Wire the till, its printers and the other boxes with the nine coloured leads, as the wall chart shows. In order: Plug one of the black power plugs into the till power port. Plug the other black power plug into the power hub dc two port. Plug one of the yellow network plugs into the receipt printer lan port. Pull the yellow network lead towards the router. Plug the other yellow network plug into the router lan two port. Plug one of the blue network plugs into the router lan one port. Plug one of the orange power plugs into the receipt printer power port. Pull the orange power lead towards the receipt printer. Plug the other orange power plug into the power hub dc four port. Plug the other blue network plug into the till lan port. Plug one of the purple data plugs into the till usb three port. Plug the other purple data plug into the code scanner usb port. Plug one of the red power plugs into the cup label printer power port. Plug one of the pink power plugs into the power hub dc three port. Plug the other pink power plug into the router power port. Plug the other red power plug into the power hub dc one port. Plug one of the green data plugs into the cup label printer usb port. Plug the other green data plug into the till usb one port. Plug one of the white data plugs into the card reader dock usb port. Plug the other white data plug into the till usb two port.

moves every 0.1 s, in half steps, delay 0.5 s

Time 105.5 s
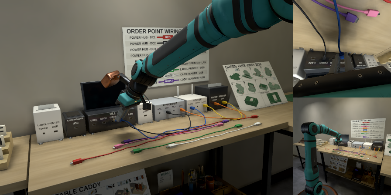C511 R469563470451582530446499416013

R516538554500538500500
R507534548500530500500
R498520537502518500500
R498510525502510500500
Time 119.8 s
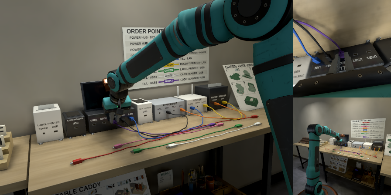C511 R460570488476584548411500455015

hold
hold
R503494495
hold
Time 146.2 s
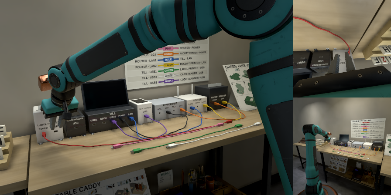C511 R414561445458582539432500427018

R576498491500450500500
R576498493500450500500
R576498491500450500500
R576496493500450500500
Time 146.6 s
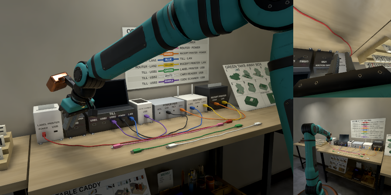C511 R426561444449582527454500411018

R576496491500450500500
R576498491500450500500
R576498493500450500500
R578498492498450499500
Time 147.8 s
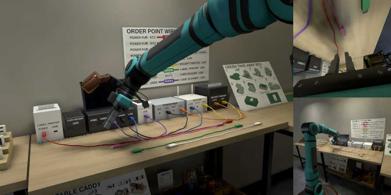C511 R461562441446582482532500405018

hold
hold
hold
R500512498
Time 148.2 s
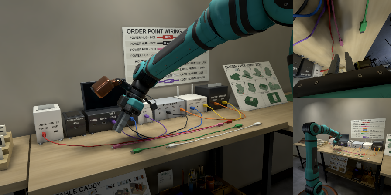C511 R470566440450582472549500413018

R497528495
R496544493
R496552493
R497548495
R499542496
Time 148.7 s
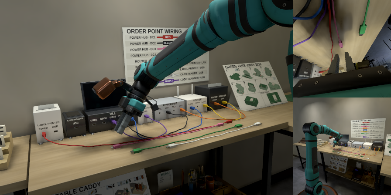C511 R470567440451582471550500414018

R500532498
R502522500
hold
hold
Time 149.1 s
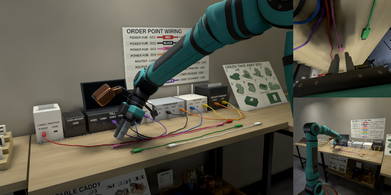C511 R470573439451582471550500414018

hold
R501498498500502500481
hold
hold
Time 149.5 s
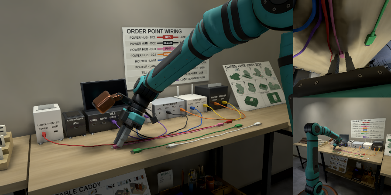C511 R469579439451582471550500414018

hold
hold
hold
R511480502
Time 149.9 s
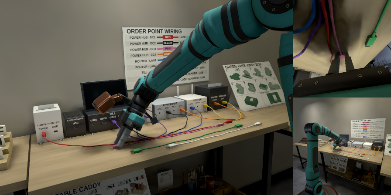C511 R469579439451582471550500413012

R522462505500502500500
R546440514500506500500
R571428523500512500500
R595430531500518500500
R611440536500522500500
R624460539500528500500
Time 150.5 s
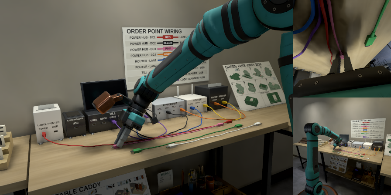C511 R470578439451582472550500413011

R631476542500532500500
R635488543500534500500
R635494545502536500500
R635498545501536498500
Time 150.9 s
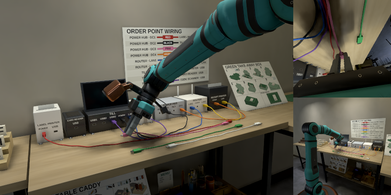C511 R481568443449582475544500410011

R634498545501538498500
R622500548500540498500
R603500554500542500500
R576498561502544500500
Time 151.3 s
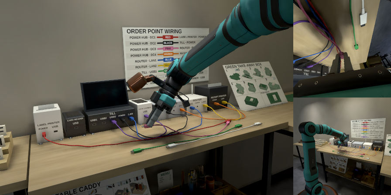C511 R501564450444582483528500404011

R554496566501546498500
R537494570501548498500
R527494572501550498500
R523494573502550500500
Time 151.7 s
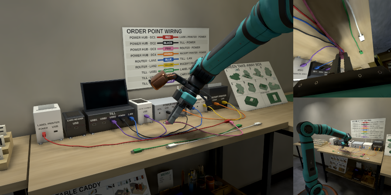C511 R521564458442582495508499400011

R523494573502552500500
R523494573502552500500
R523496573502552500500
R522496571502550500500
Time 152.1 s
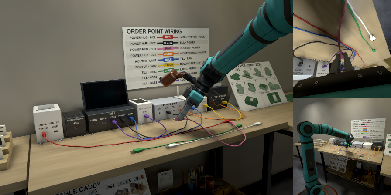C511 R530564468444582509483499401011

R522494571502550500500
R523494573502550500500
R521496573502550500500
R518504576502548500500
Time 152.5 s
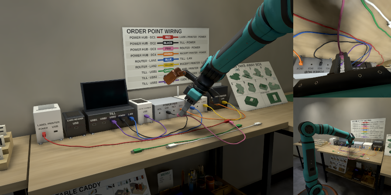C511 R533563480449582525456499410011

R510514580502546500500
R503526583502542500500
R495534587502536500500
R490534582502530500500
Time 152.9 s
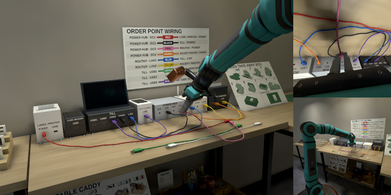C511 R537563492457582538434500425011

R489528570502522500500
R489516550502514500500
R491508531
hold
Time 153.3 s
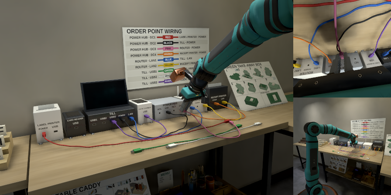C511 R539566504468582547417500444011

R497498507500502500500
hold
hold
hold
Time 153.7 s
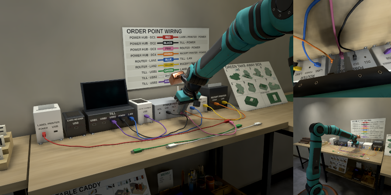C511 R537571515474582551411500454011

hold
hold
hold
R497498497
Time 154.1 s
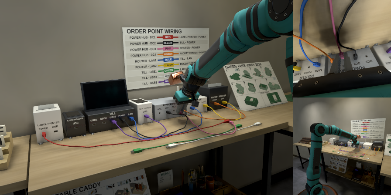C511 R536571517475582551411500455011

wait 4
R496496507
R490496519
R485496526
R484498528
R486498528
R485500526
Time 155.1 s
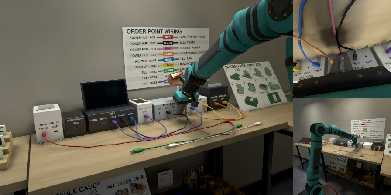C511 R536571517475582551411500455011

R487500524500500502500
R488500519
hold
R493500512
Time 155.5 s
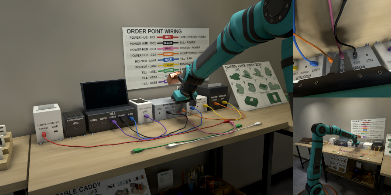C511 R534571520475582551411500455011

hold
hold
R492502510
R491502512
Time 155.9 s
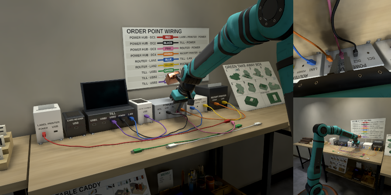C511 R533571523475583550411500455011

hold
R491502514
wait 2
R494500508
R497498503
R500498498
R501496496
R501496494
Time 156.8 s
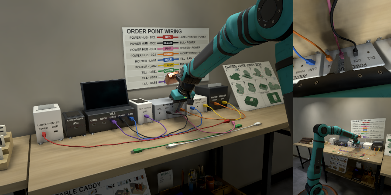C511 R533571524475583550411500455011

hold
hold
R499496496500500500517
hold
hold
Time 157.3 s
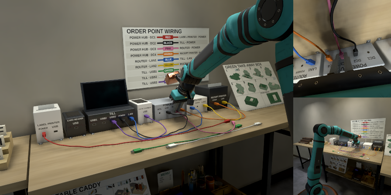C511 R533571524474582551411500455011

hold
R501496496
R509482486
R520466471500502500490
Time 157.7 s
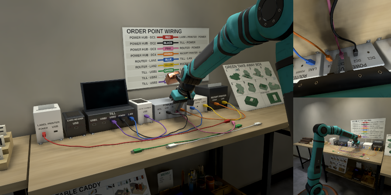C511 R533571524474582551411500455018

R538450452502506500500
R556444440502512500500
R577452433500520500500
R593464433500528500500
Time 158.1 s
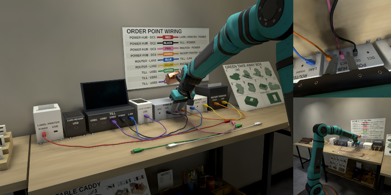C511 R533571523474582551410500455028

R607480438500536500500
R614490443500540500500
R619498446500544500500
R621498447500544498500
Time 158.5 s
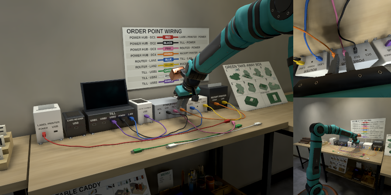C511 R539564516476582553409500459018

R622500449500546498500
R622500449500546498500
R618504450500544498500
R614508451500540498500
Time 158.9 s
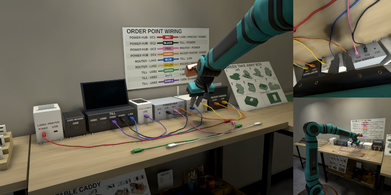C511 R555561507486582556403499476018

R599518457500534498500
R584524464500528498500
R560528474500520498500
R539524483500514500500
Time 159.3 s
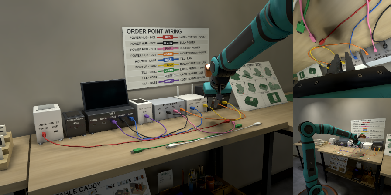C511 R574561500500582558400499501018

R520514489
hold
hold
hold
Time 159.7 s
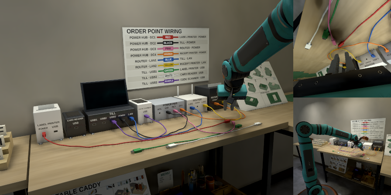C511 R590564493510582557402500519018

hold
R500512500
R502528501500500498500
R503544503
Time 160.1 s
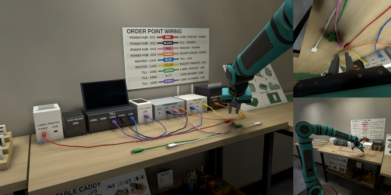C511 R594567492513582556403499523018

R503550503
R500546502
R500540498
R500530498
R500520498
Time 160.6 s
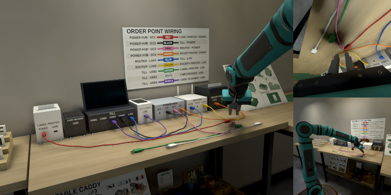C511 R594569492513582556403500523018

hold
R500504498
hold
R500498498500500500481
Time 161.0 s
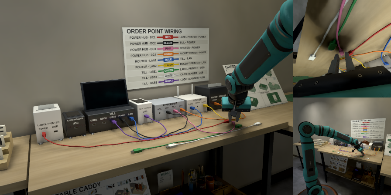C511 R594577493514582556403500523018

R500498498
hold
hold
hold
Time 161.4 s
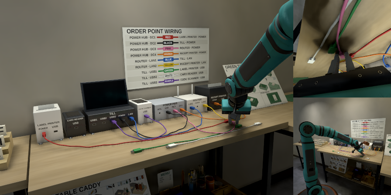C511 R594579493514582556403500523018

hold
R497478503500496500500
R492458510500494500500
R483432524500488500500
R475418541500480500500
R466424555500470500500
R460438567500464500500
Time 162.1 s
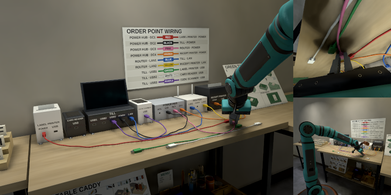C511 R594579493514582556403500523011

R455460572502458501500
R454476574502454501500
R452486577502450501500
R452492577500450502500
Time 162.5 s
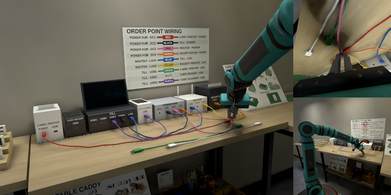C511 R592571496511582556402500518011

R452498577500452500500
R454506574500456500500
R455520574502462500500
R457534571502468501500
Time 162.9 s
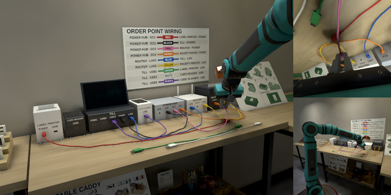C511 R586564507499582557400500497011

R462536566500476502500
R466532557500484502500
R476520540
R484510526
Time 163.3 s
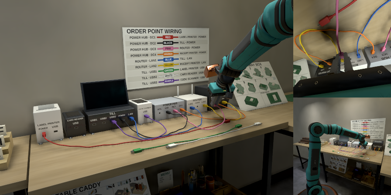C511 R578564519484582554404501471011

hold
R495498505
hold
hold
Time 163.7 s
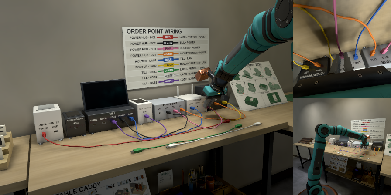C511 R572569530475582551410500457011

hold
hold
R494496508502498500500
R488496517
